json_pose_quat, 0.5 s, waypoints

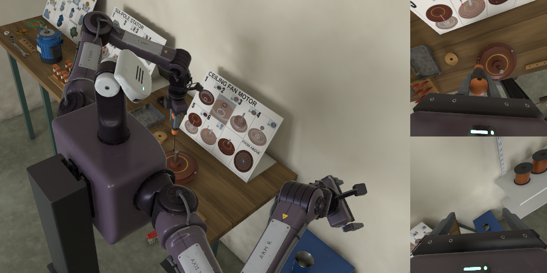R 464 -462 426, 81 -9 -57, -34 -88 -33, 110. L 463 262 205, -4 2 -100, -34 -94 0, 31. Base. Camera -335 -700 1266, 53 52 -67, 75 -65 9
{"right": {"position": [0.464, -0.462, 0.426], "rotation": [0.070, -0.855, 0.235, -0.457], "gripper": 0.110}, "left": {"position": [0.463, 0.262, 0.205], "rotation": [0.005, -0.985, 0.173, 0.021], "gripper": 0.031}, "base": [0.000, 0.000, 0.000]}

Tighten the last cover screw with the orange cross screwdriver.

{"right": {"position": [0.464, -0.461, 0.426], "rotation": [0.070, -0.855, 0.234, -0.457]}, "left": {"position": [0.465, 0.264, 0.200], "rotation": [0.010, -0.761, 0.649, 0.017], "gripper": 0.022}, "base": [0.000, -0.001, 0.000]}
